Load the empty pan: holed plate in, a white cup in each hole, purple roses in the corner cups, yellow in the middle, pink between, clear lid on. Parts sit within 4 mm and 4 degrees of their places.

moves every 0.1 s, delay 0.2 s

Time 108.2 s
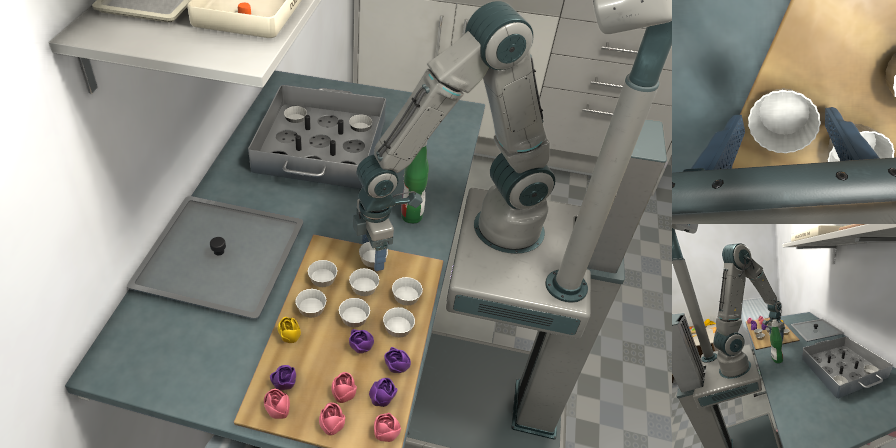C545 R523775507500600500529500404078e575647524

hold
R500500500500500500496
hold
R500500500500500500496
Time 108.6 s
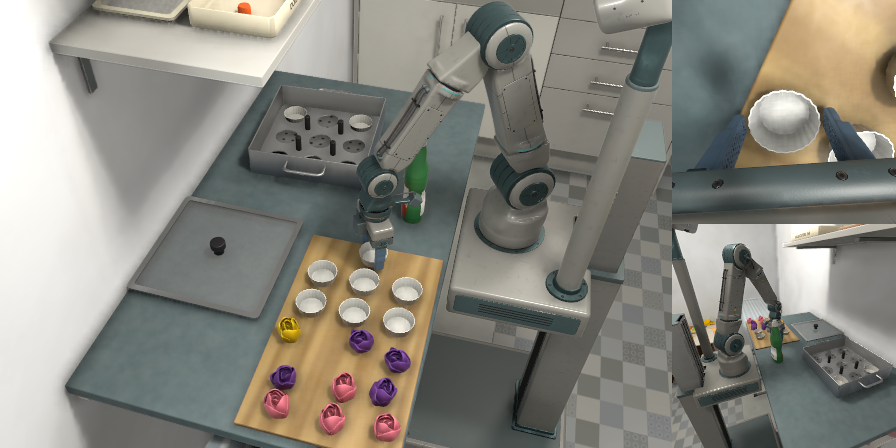C545 R523775507500600500529500404070e575647524

hold
R500500500500500500496
hold
R500500500500500500496
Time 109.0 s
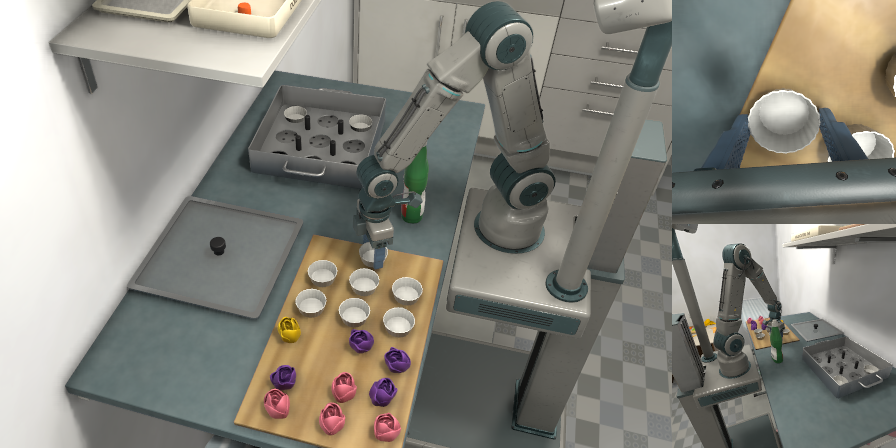C545 R523775507500600500529500404062e575647524

hold
R501500500500500500496
hold
hold
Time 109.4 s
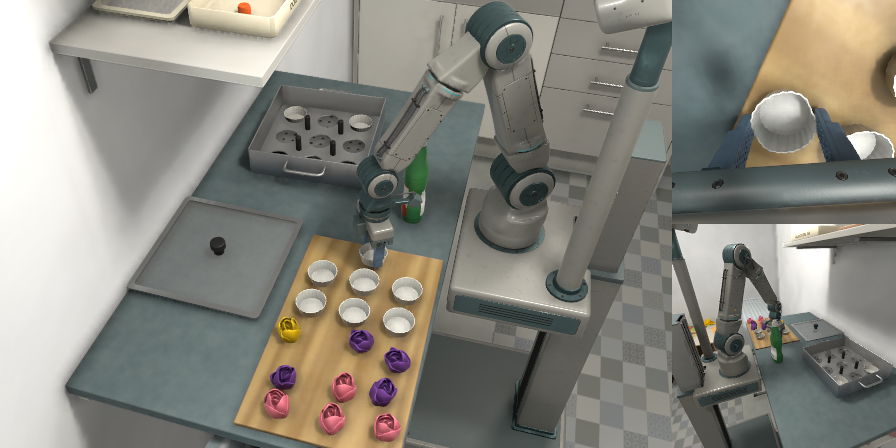C545 R523775507500600500529500404054e575647524

hold
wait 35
R500497500
R499485501
R498471504
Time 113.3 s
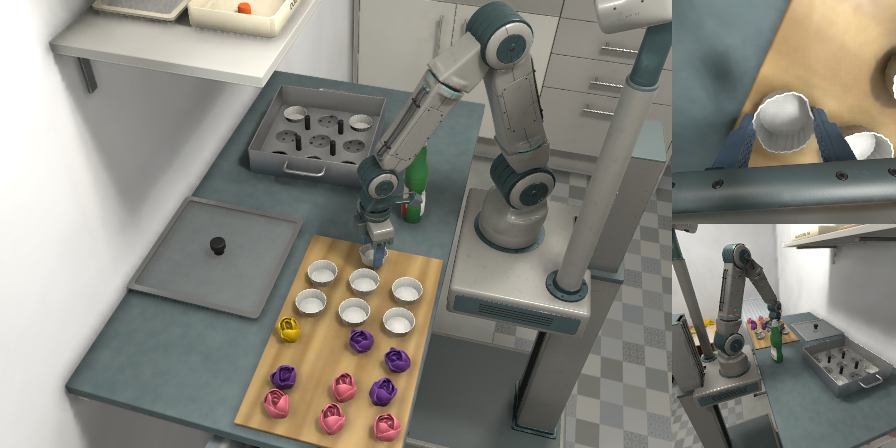C545 R523775507500600500529500404054e575647524

R494463515
R489462527
R483471538
R479483546
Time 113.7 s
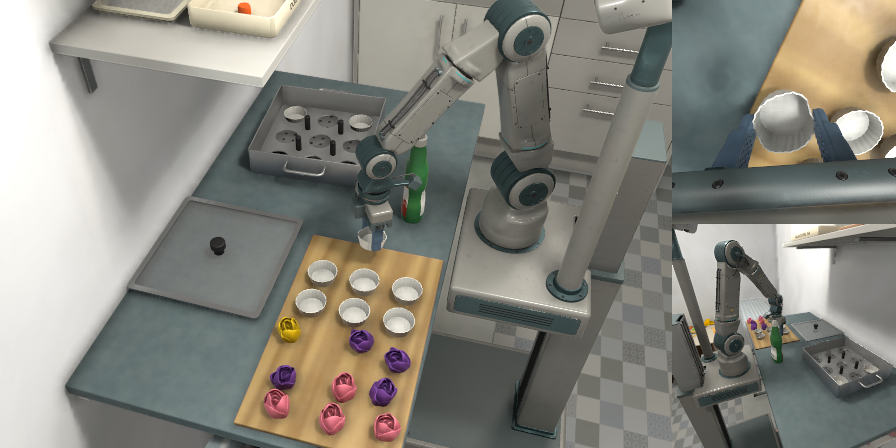C545 R521762511500600500529500404054e583644527

R477493550
R477498551
R478500552
R478500552
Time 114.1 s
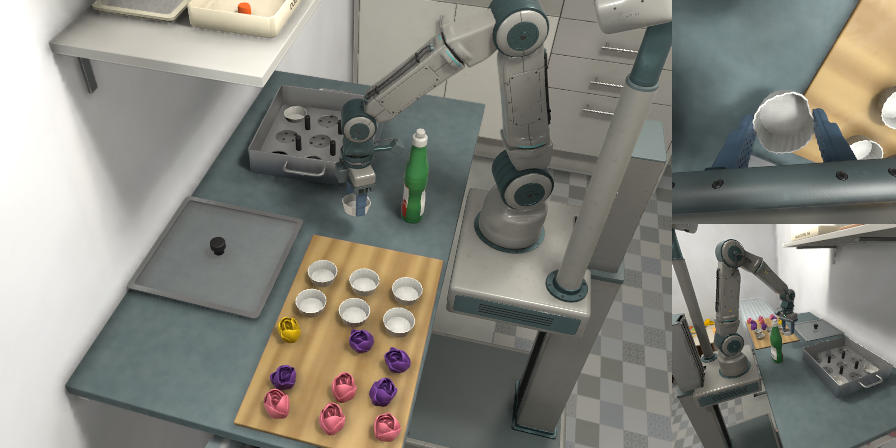C545 R512756530500600500529500404054e584644531

R480500552
R482500553
R485500554
R487500554
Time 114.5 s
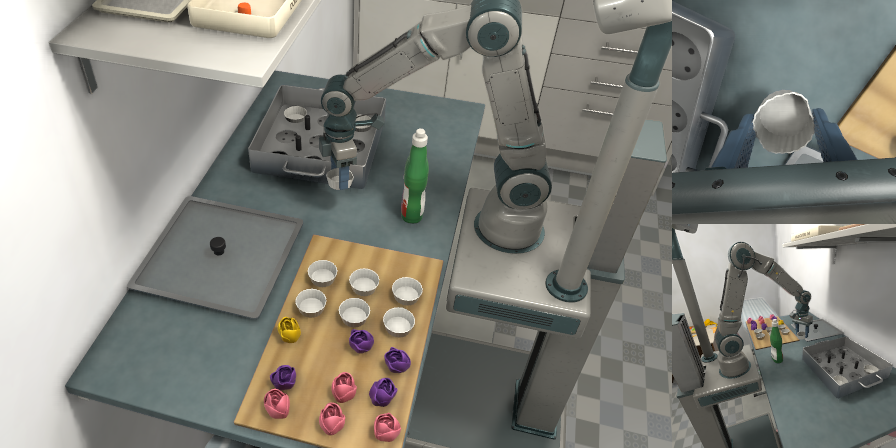C545 R503756552500600500529499404054e575647535

R488500554
R490499554e480511516
R492499555
R493500555
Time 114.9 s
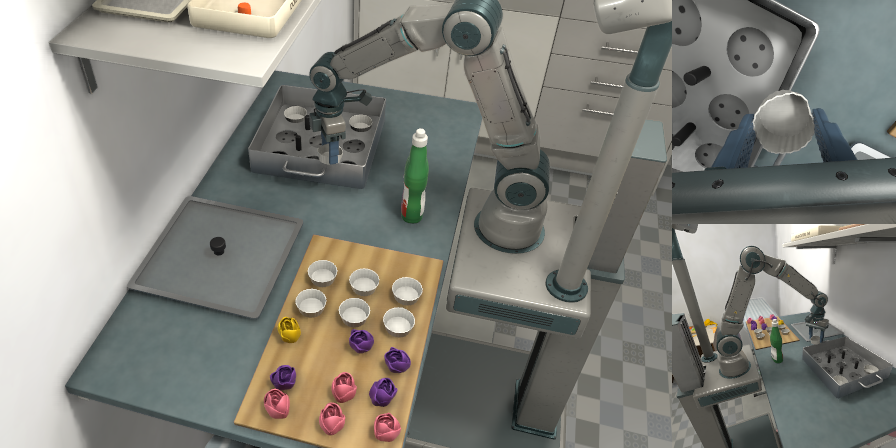C545 R497756575500600499529499404054e567650543

R495500556
R496500556
R498500556501500500500
R500500555
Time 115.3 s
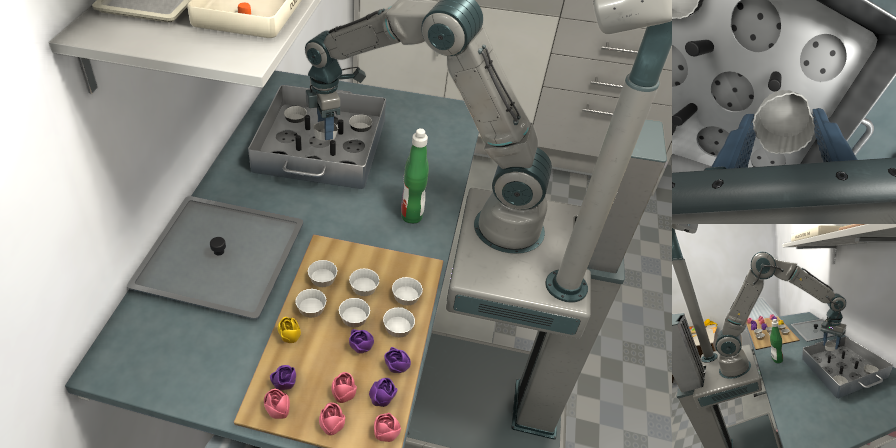C545 R494756599500600499529499404054e559656552

R501500555
R502500555
R503500550
R503500540
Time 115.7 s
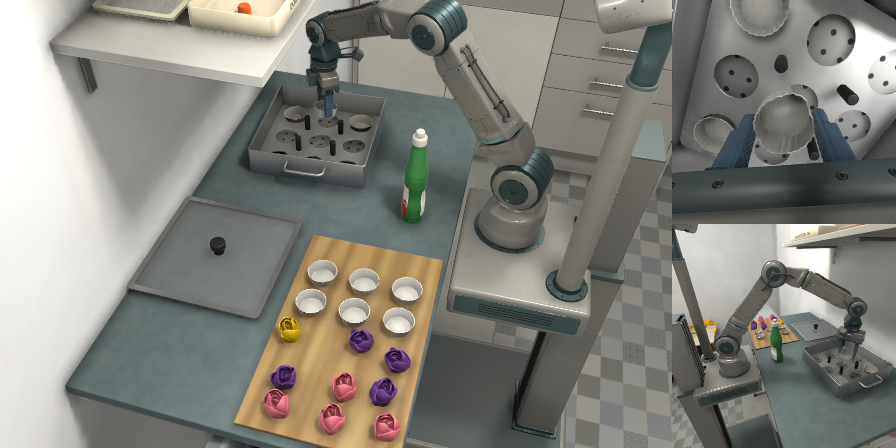C545 R494756623500600500530500404054e553663564

R502499523
hold
hold
R500500499
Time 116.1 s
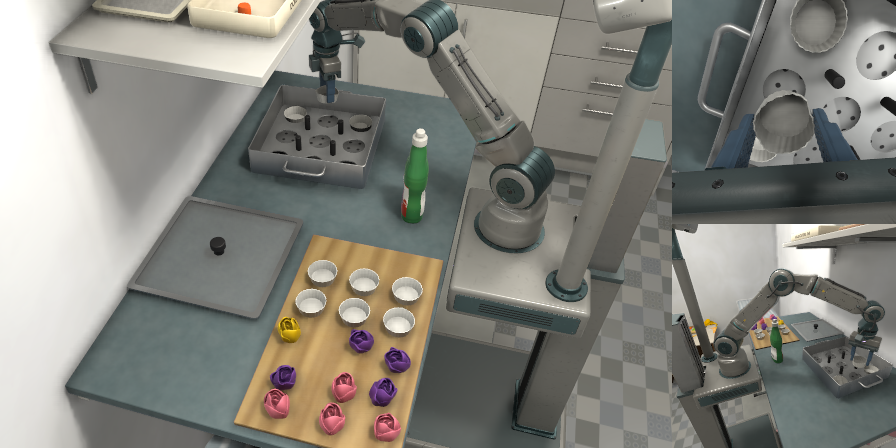C545 R495756637500600500529500404054e551670574

R500503500
R500514500
R501527499
R501536500
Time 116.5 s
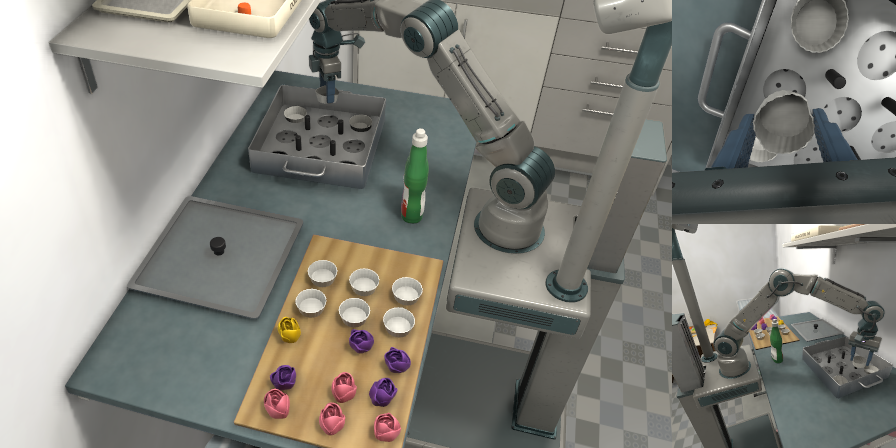C545 R495757637500600500529500404054e551670574

R500537500
R500531500
R500524499
R500514499
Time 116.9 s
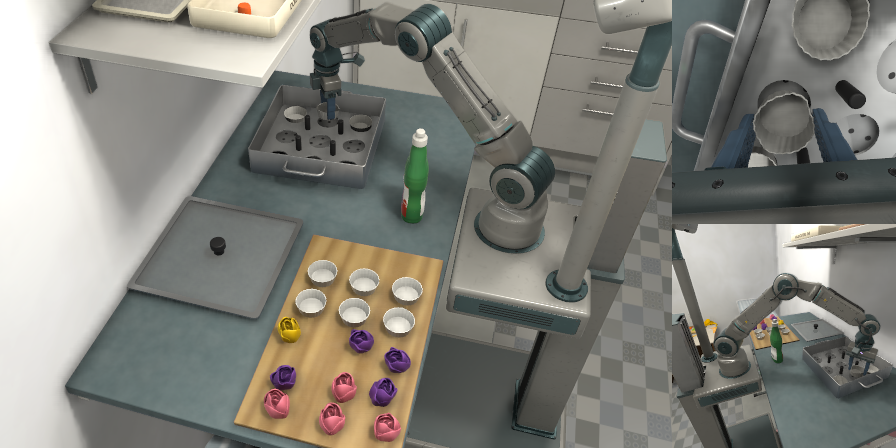C545 R495771637500600500529500404054e549674577

R500506500500500500517
hold
R500500500
hold
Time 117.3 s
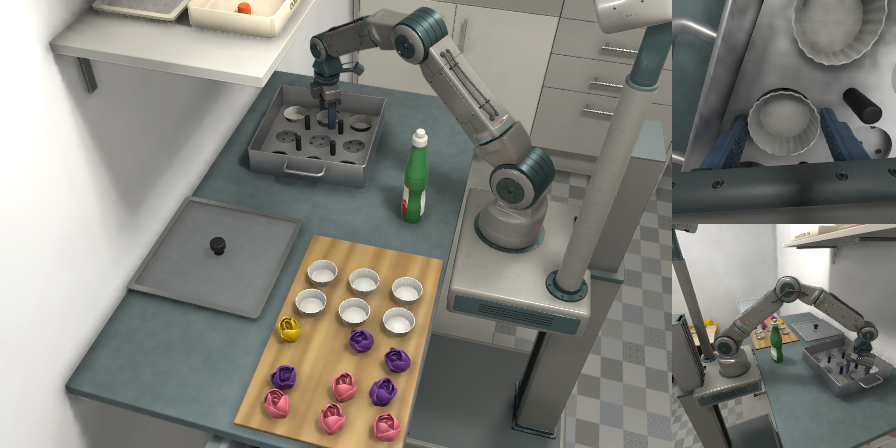C545 R495777637500600500529500404071e547677578

R500497500
R500483499
R500469497
R501461485
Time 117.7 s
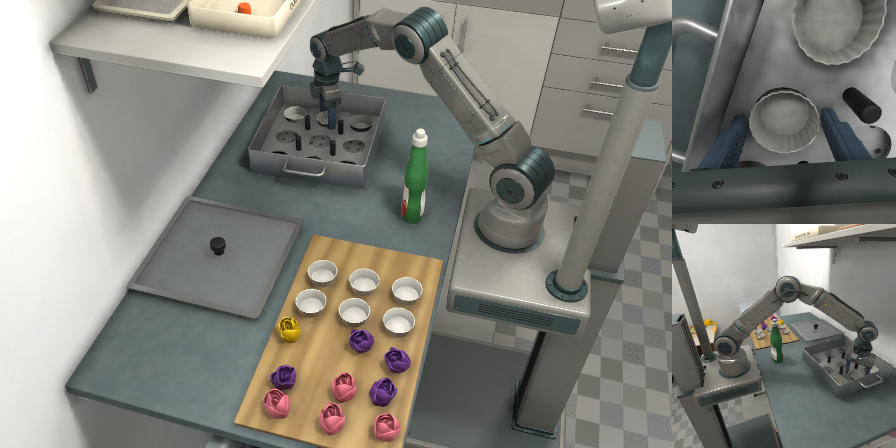C545 R495776637500600500529500404071e547677578

R500463472
R500475458
R500490449500500500507e509477467
R500498445e508480467
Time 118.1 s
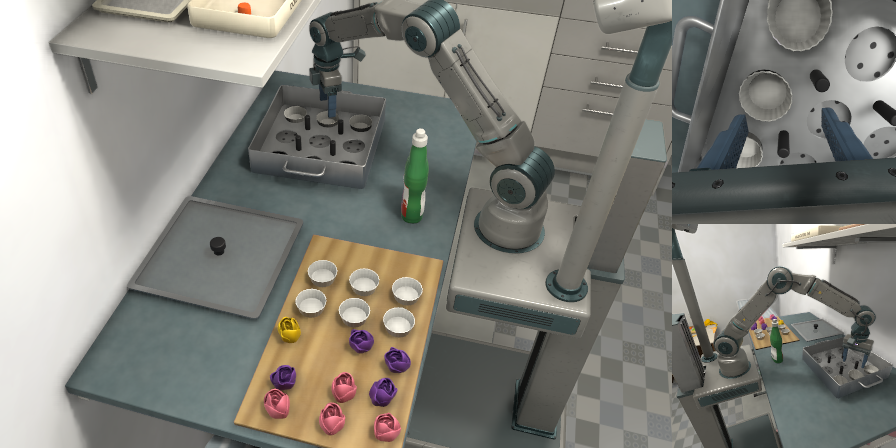C545 R495760629500600500529500404071e551669572

R499500445
R500500446
R500500446
R500500445
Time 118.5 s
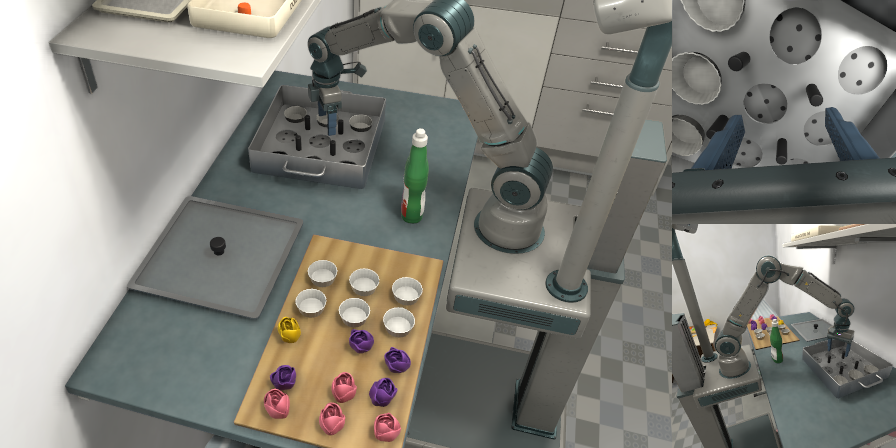C545 R495759605500600501529501404078e556660558

R499501445
R499501445
R499501445
R500501445499500500500
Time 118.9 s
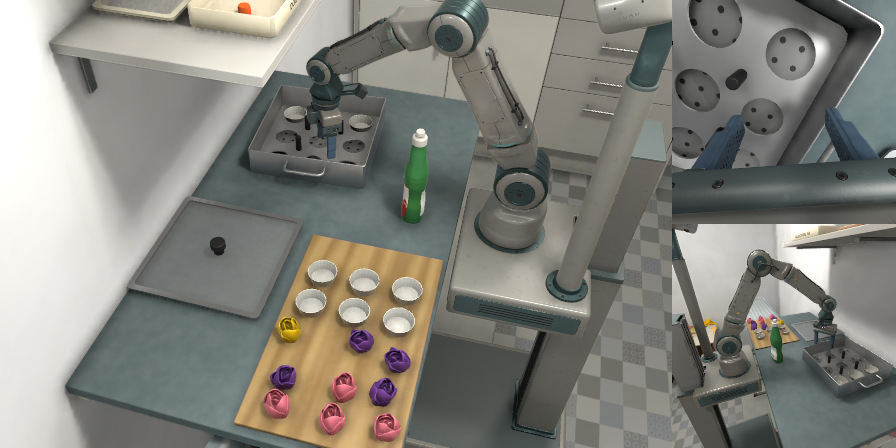C545 R495759582500600501529501404078e561654547

R500502446
R500503446
R499503445
R499504445
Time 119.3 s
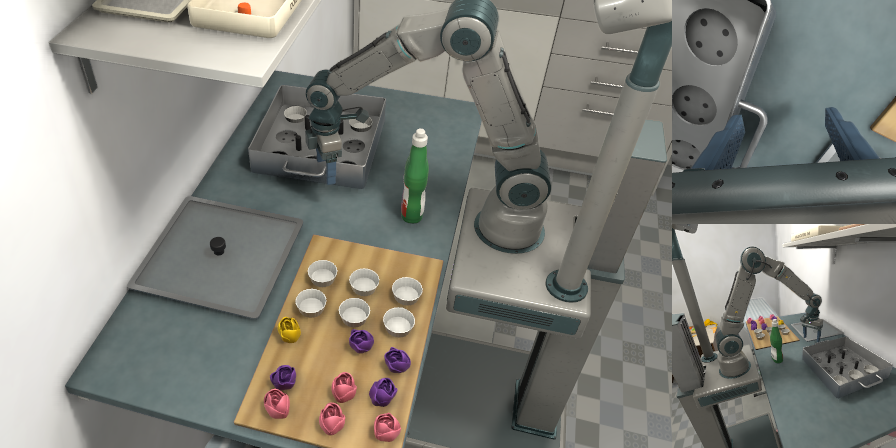C545 R495760559500600500529500404078e565651539

R499504445
R500504446
R500503445
R499503445
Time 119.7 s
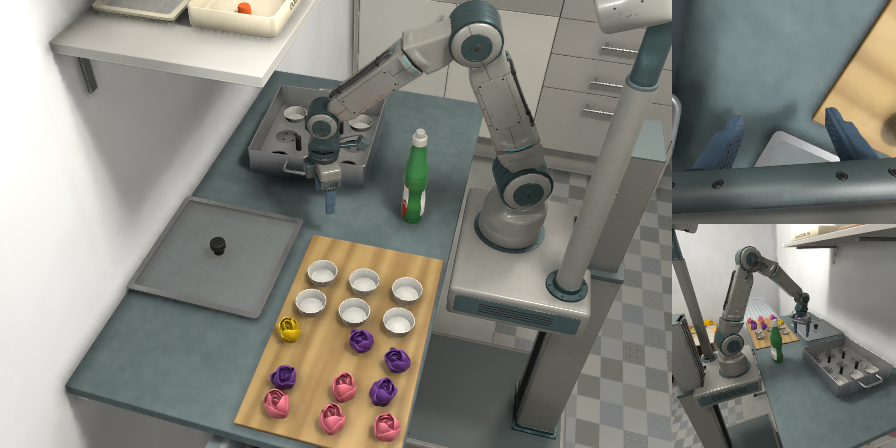C545 R495762535500600500529500404078e566650532

R499504445
R500504446e495504479
R500504447e495504478
R499503452
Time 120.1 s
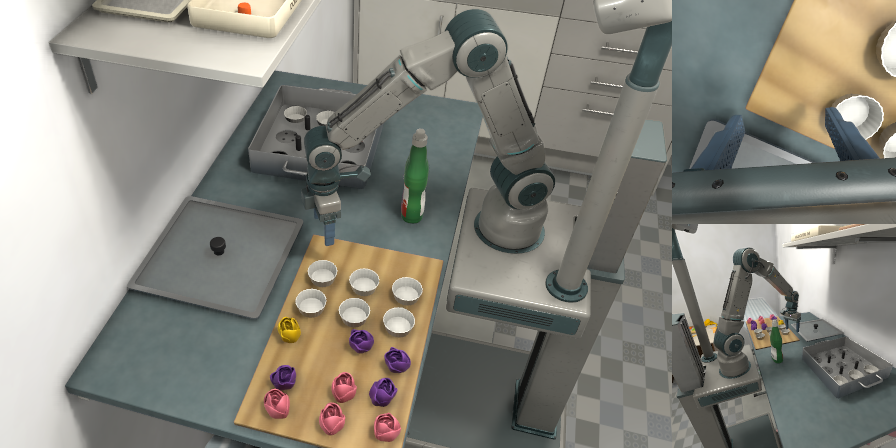C545 R495763511500600500529500404078e565651524

R499503460
R500501477
hold
hold
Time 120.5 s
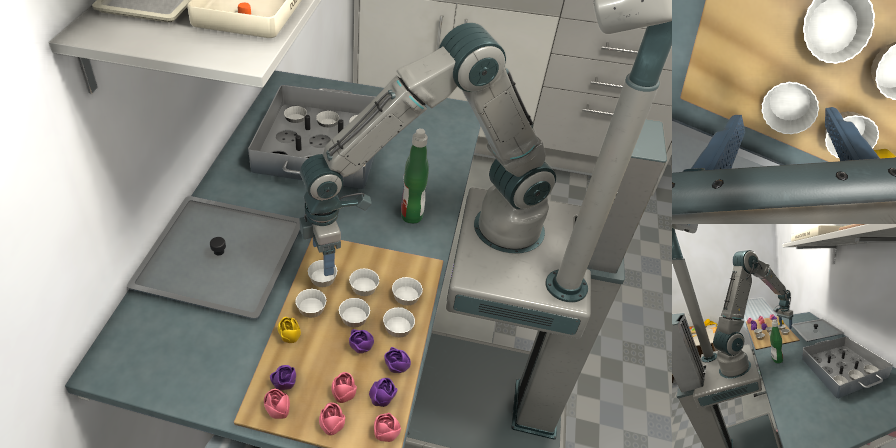C545 R495765493500600500529500404078e563653516

hold
hold
hold
R499511500
R497521500
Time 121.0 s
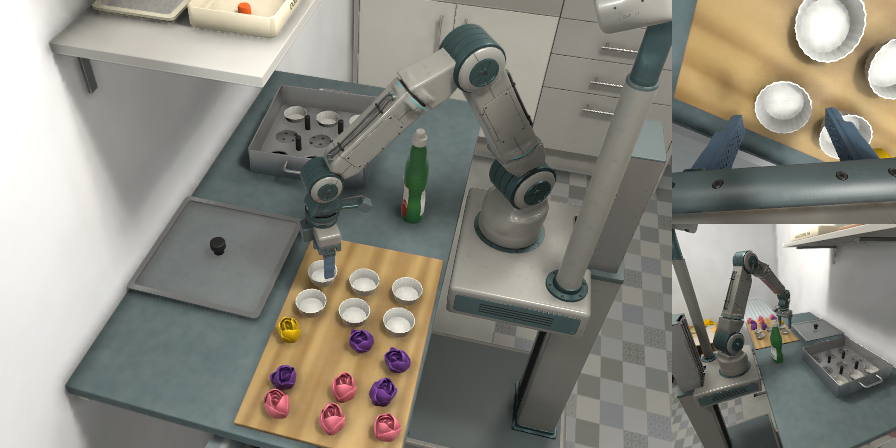C545 R496765492500600500529500404078e563653515

R497523500
R499518500
R501512500
R500507500
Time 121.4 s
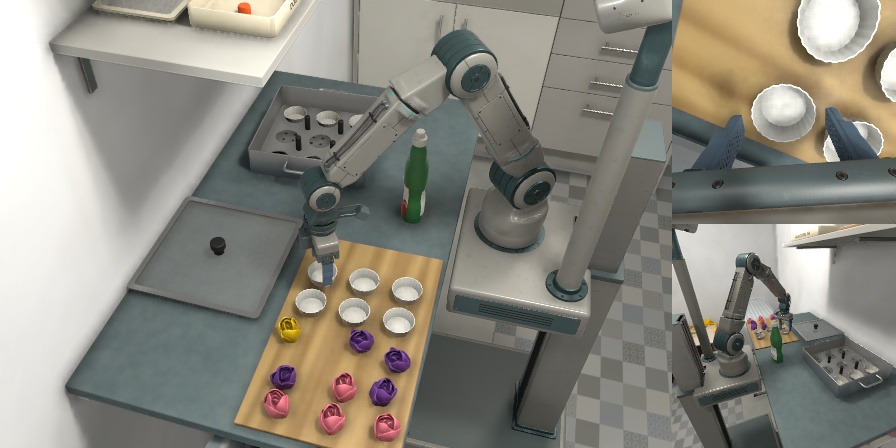C545 R495771492500600500529500404078e559655514

R499503500
hold
hold
R500499500500500500496
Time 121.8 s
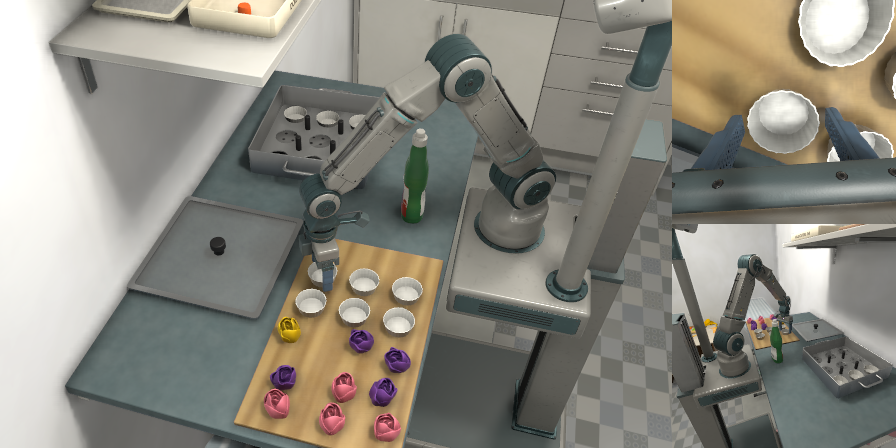C545 R495775492500600500529500404078e557657513

hold
R500500500500500500496
hold
R500500500500500500496
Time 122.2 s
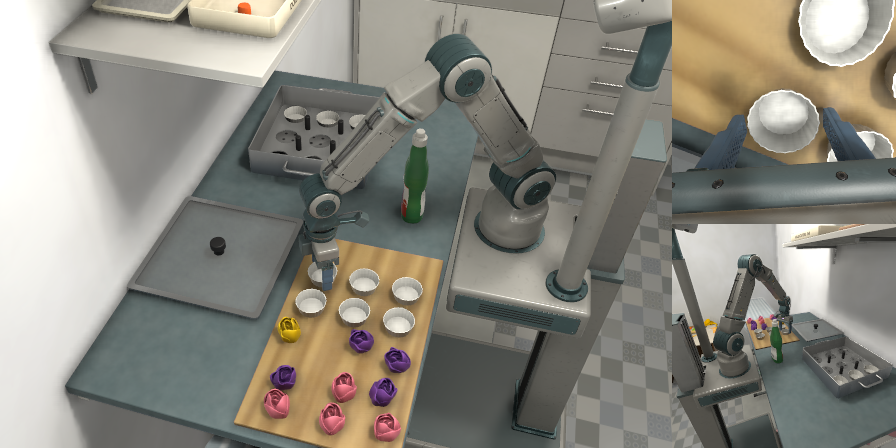C545 R495775492500600500529500404074e557657513

hold
R500500500500500500496
hold
R500500500500500500496
